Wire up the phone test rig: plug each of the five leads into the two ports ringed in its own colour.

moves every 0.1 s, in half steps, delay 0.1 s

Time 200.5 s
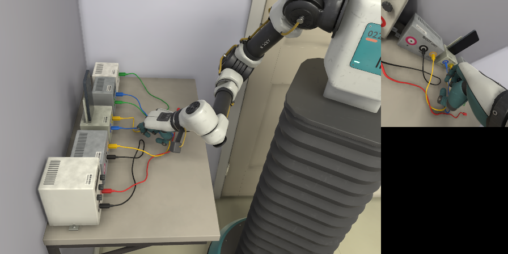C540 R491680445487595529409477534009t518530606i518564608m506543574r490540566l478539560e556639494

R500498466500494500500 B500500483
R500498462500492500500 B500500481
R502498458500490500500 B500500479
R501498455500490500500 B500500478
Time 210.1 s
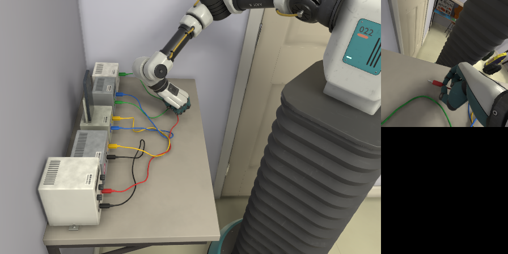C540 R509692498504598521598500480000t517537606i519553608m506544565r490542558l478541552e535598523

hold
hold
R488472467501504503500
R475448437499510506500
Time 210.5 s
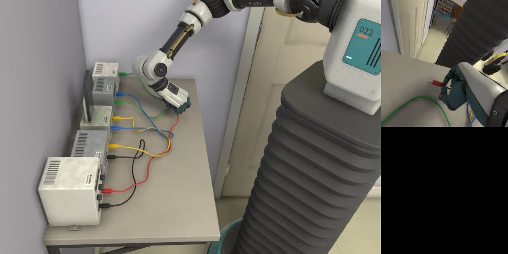C540 R509691498504598521598500480000t517537606i519553608m506544565r490542558l478541552e534596523

R466434416500520509500
R466436416501528510500
R470444425501526510500
R477454438500522509500t501505498i501495497r500501499
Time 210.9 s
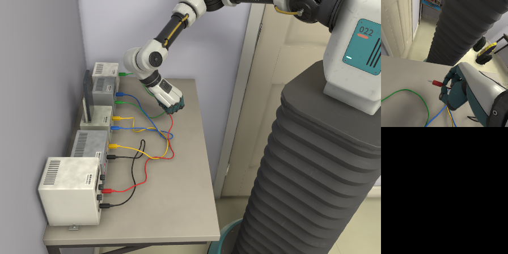C540 R501678481501598521594507466000t517537606i519553608m506544565r490542558l478541552e529590520

R482462445499518506500t501506497m500500499l500501499
R480464444499518506500t500504498i500496498
R480470439499518506500
R481478438499518506500m500500501l501499501
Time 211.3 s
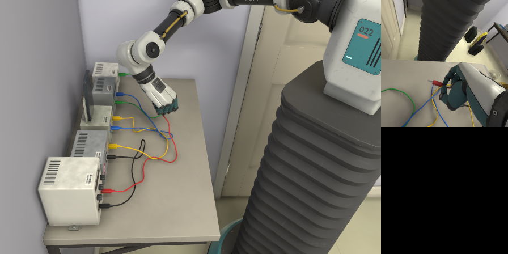C540 R497671469499598521588511453000t517537606i519553608m506544564r490543557l478542552e527591518

R483484434499516506500t501504498
R481486433499516506500r500499501
R484490432499518506500
R486498433501518507500
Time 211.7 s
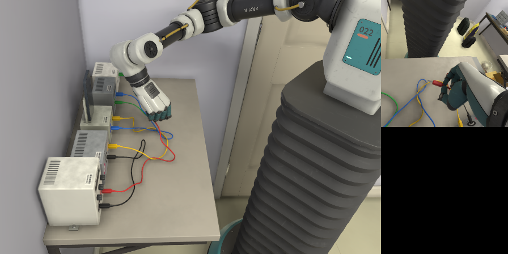C540 R492668454497598520579514441000t517537606i519553608m506544565r490542558l479541553e529609509

R489504433501518507500
R490504431499518506500
R489510428497524510500
R491518429498532512500
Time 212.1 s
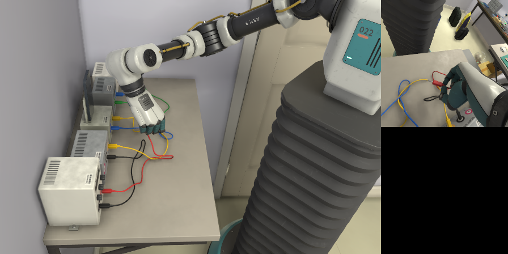C540 R490669441496598520571517432000t517537606i519553608m506544565r490542558l479541553e531620499

R495514454498546512500
R500502484497558514500t501505498i501495497m500500499r499501499l500501499
R501496503497574519500t501506498
R503496504494586520500t501507497i501494496m500501499r500501498
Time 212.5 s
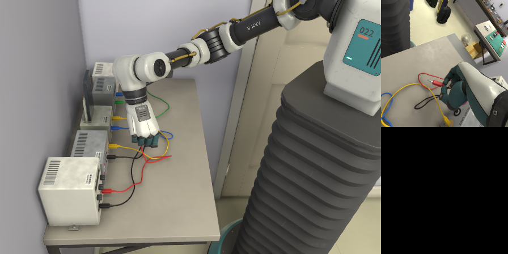C540 R488672433494598521540522411000t517537606i519552608m506544564r490542558l479541552e534624497

R504498500491592520500t501508496i501493496m500501499l500500499
R505496498491590520500t501508496i502492496
R505496496494590520500
R503498495494592520500i501492495
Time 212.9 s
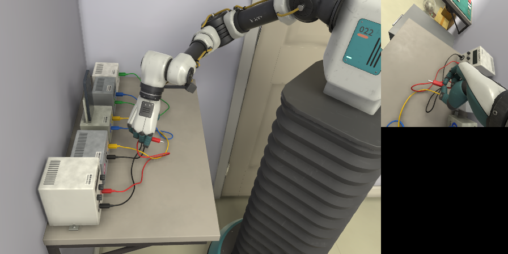C540 R488671434494598521467517407000t517537606i522552608m506545563r490543556l478541551e542620513

R502500496494594520500t501509496
R501498498494592520500
R501498498496592520500
R501500498496594520500t502506497i498495497
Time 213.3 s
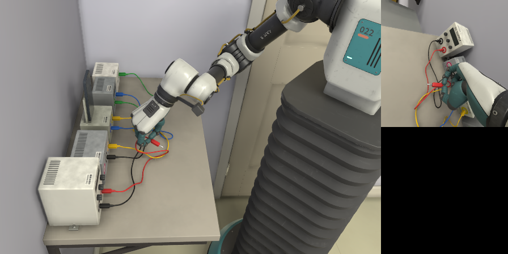C540 R488671434493598519415505448000t516538606i522551608m506545563r490543556l478541551e560641498

R501500498497594519500t502504498i498496498m500499502r500499502l501500501
R501500498497592519500m500499503r500499503l501499502
R503500499497592519500
R503500499495594518500
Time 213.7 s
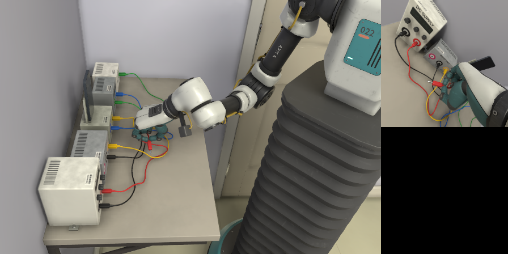C540 R488671434493598520401491512000t517537607i519552608m506544566r490542559l479541553e572651473

R502500496495592518500t502506497i501494497l500500501
R502498496497592519500t502507496i501494496
R501498498496582516500
R502498496495568513500t502509496i501492495m500500499r499500498l500501499
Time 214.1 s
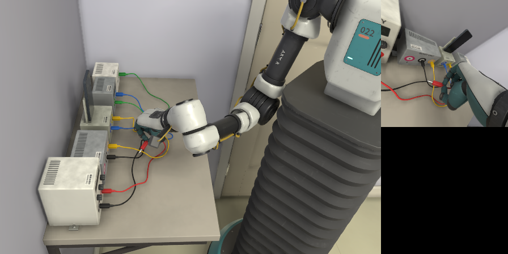C540 R488671434493598520425482564000t517537607i520552608m506544566r490542559l479541554e570651459

R499502488494552515500
R499508477491538518500t502507497i501494497m500501497r500501498l500501498
R497516467488530518500t501505498i500496498
R495522463486530517500m500500499
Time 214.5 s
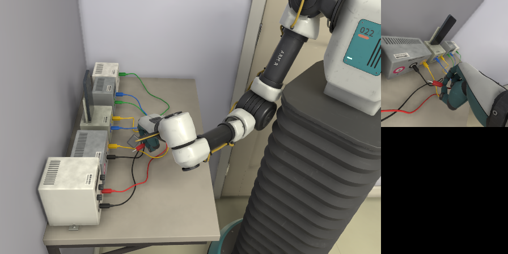C540 R487673430488598517454479587000t517537607i520552608m506545564r490542557l478542552e566649450

R492530464486530517500m500499501l501500500
R489534469484530517500r500500501l501499501
R488540475484530517500i501495497
R485540478483530516500
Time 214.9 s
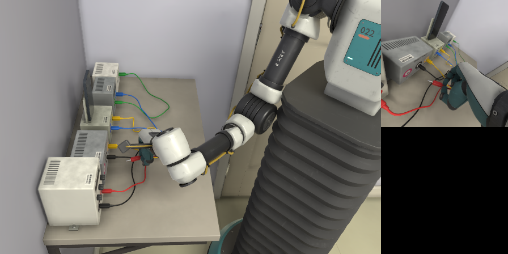C540 R485680423479597511477485596000t516537607i519552609m507544564r490543558l479541552e564646443

R480538482483530516500
R475532487481528515500t502506497
R476522494481522515500t502507496i501494496m500501500r500500499l500501499
R480512499484516512500i502493496m500501499
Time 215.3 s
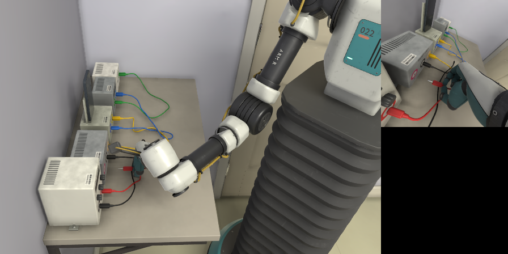C540 R480689419470595504499496600000t517537607i519552609m507544564r490543558l479541553e560643439

R491504500491510509500i501494496r499500498
R498498499t501505497i500496497
Rm500500501r499500500
Rt501505498r500500501
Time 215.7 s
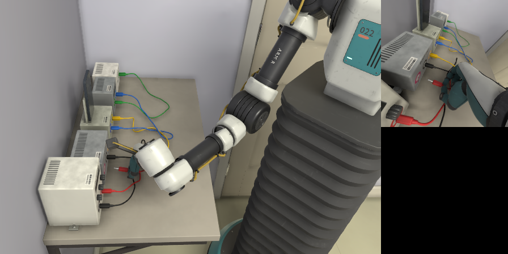C540 R477690419466594500505501600000t517537607i519552608m507545563r490543556l478542552e558643439

Rl500499501
hold
R504496502
hold
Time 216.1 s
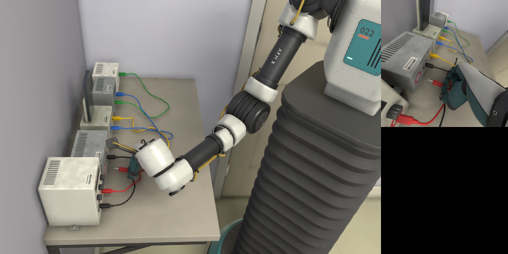C540 R477690419466594500505502600000t517537607i519552608m507545564r490542557l478541552e558643439

hold
hold
R489494499501498494500
R478492499501498489500
R471488498501498489500
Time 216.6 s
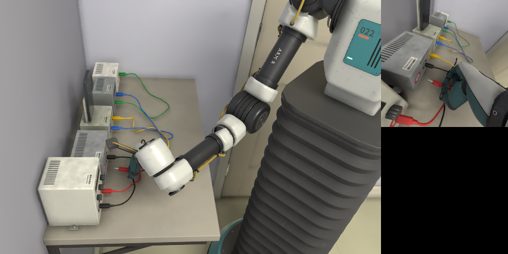C540 R477690419467595500504501600000t517537607i519552608m507545564r490542558l478541552e557642439

R476490498500496491500
R485492499
R494494499499500497500
R496496500
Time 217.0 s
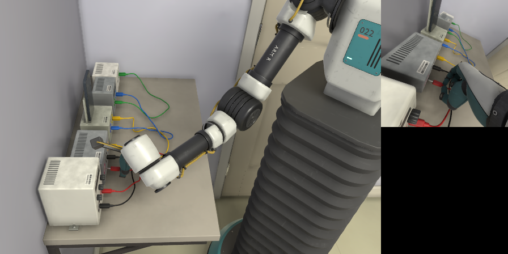C540 R471689419473596500502501600000t517537607i519552608m507545564r490542558l478541552e551639437

R496496500
hold
R500496500
hold
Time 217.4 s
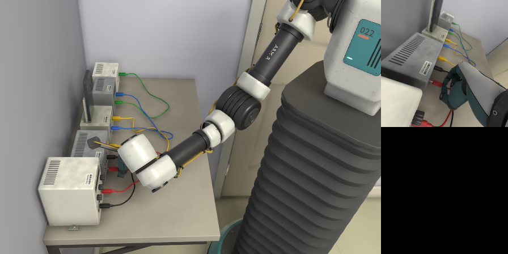C540 R470689419474597500503501600000t516537607i519552608m507545564r490542558l478541552e550638436

hold
R496494498t501506497i501494497
R492494498t502507496l501501499
R488494498t502508496i502493496m500500499r500500499
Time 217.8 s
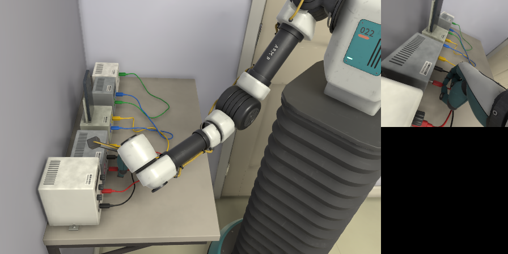C540 R470689419474597500503501600000t516537607i519552608m507545564r490542558l478541552e549637436

R487496500t502509495i502492495
R485494499t503510494i502490494l500500499
R481492497t502511494i499489493m500500499r500501499
R476492494t501512494
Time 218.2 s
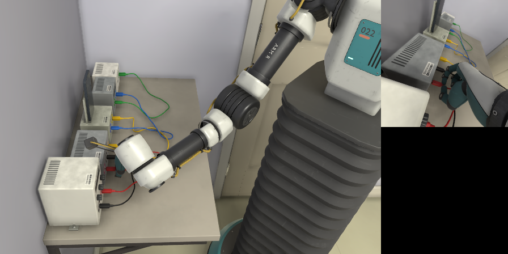C540 R469689419475597500503500600000t517537607i522552608m507545563r490542557l478542551e548636435

R480496496t503512493i502488493
R480494496t503513493
R483494498t503513492i502487492
R489496499t504514492
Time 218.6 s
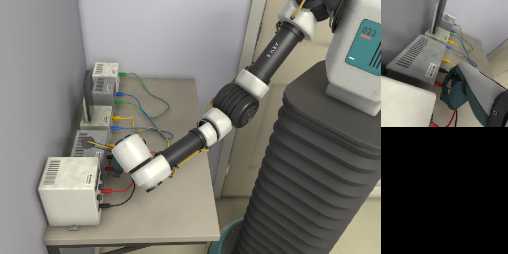C540 R467688418475597500503500600000t515538607i519552608m507545563r490543556l478542551e546634434

R497498501
hold
R497498501
R497498501
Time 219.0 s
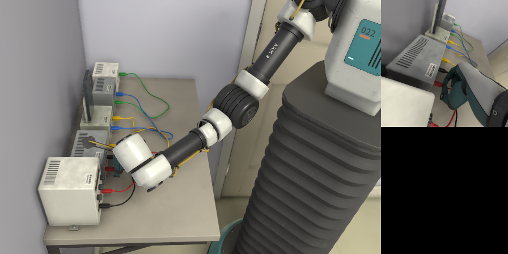C540 R467688418474597500503501600000t516538607i519552608m507545563r490543556l478541551e547635435

hold
Rt503513492
R500498500t503509494i501493494m500499503r500499502l500499501
R504496502t502503498i500501498m500499506r500499503l501498505
R512478504500498504500t502493500i499511500m500499509r500498508
R523456508500498509500t502491501i498512500m500500508r500498507
